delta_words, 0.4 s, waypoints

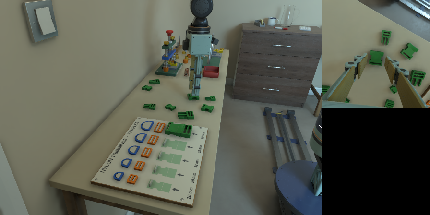R 150 429 974, 0 100 0, 6 0 -100, 57. Camera 484, 0 48 88, 100 -1 0

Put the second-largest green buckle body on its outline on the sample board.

R left 1 down 27 tipaway 0
